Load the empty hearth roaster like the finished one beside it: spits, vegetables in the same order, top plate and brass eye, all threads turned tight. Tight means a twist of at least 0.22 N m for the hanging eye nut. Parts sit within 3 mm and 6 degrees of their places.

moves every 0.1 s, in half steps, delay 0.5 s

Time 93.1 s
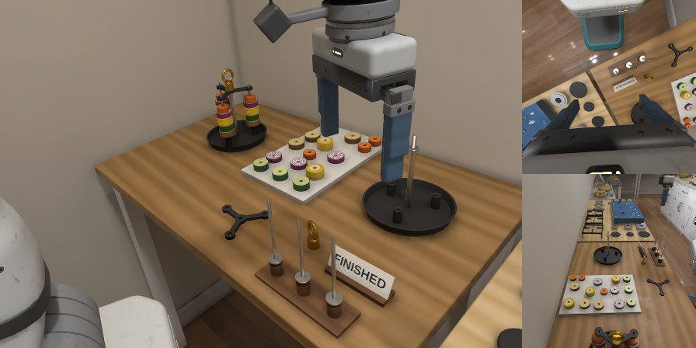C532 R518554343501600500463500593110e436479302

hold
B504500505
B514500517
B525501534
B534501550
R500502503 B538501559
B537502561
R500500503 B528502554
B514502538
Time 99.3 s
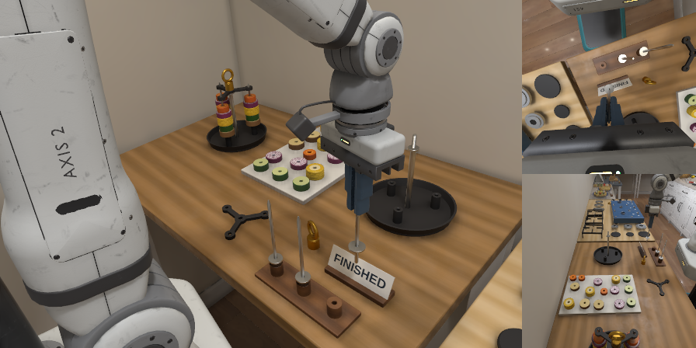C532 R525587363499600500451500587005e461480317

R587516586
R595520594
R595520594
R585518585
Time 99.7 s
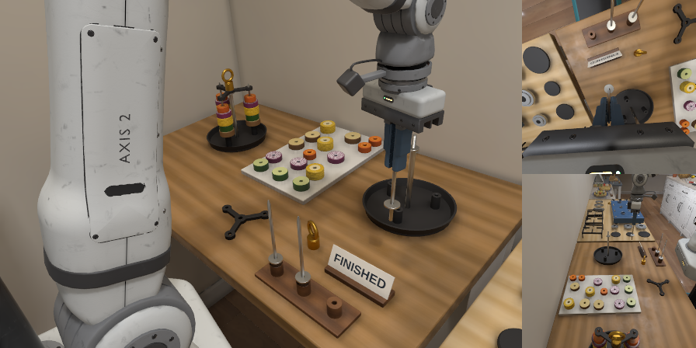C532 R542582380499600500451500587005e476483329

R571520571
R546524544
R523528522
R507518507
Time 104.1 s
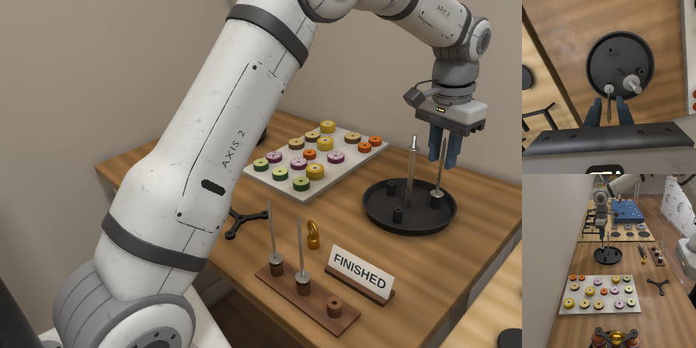C532 R573603411500600500451500587026e507508356

R468402478500492500500
R444402463500488500500
R420422445500484500500
R402454434500480500500
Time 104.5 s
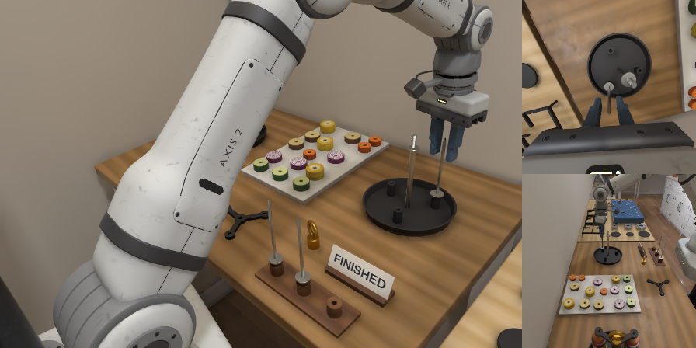C532 R573596410500600500451500587026e505506354

R394486429499480501500
R391506426499482501500
R391518426499482501500
R391520423500482500500
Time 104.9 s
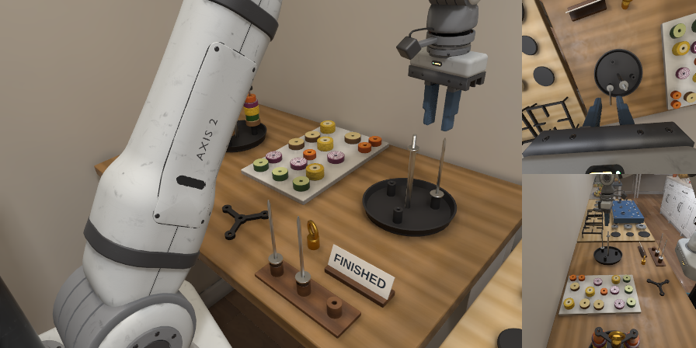C532 R565578405500600501446500584026e498498348

R390518425500482500500
R391518426500482500500
R392518427499484501500
R395516427499486501500
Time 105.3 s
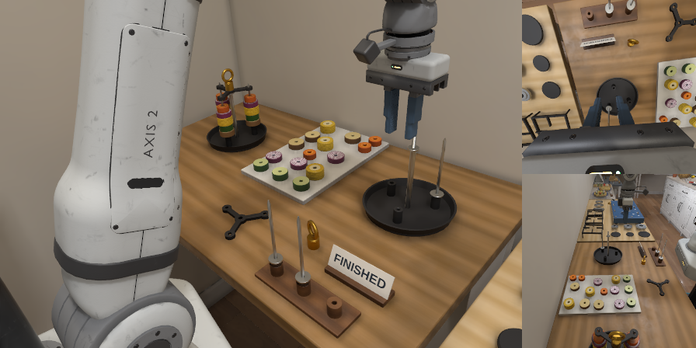C532 R544576391500600500435500576026e480486335

R407510435499490501500
R421508446499492501500
R450514466
R476522482
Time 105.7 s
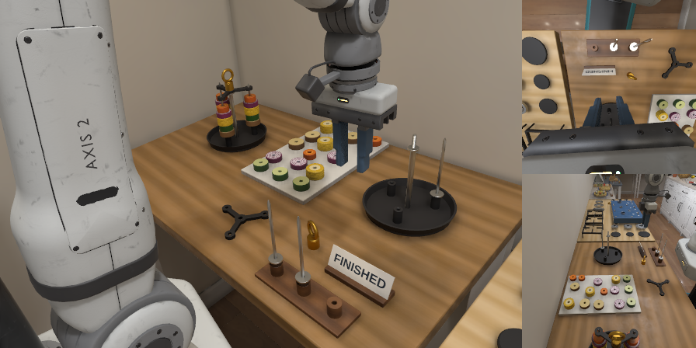C532 R521580375501600501426500567026e462480320

R493516496
hold
R500500500
hold
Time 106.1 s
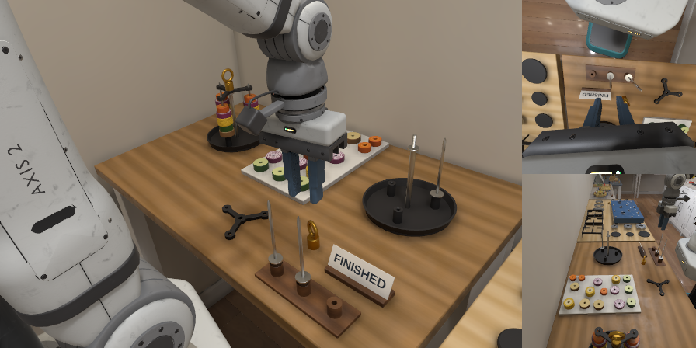C532 R503583363501600500421500562026e447479305

hold
hold
hold
R500522500
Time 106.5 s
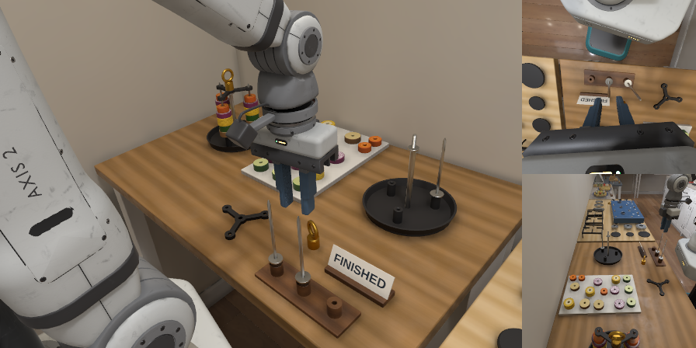C532 R501585362500600500421500562026e445480303

R500548500
R500566500
R500570500
R499560499
R500542500501500499474
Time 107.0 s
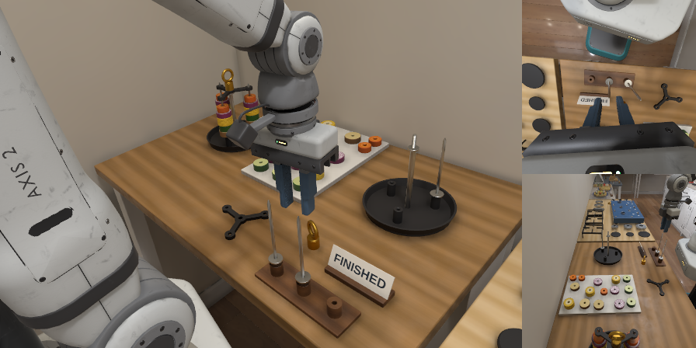C532 R501585362500600500421500562026e446480304

R500522500
hold
R500502500
hold
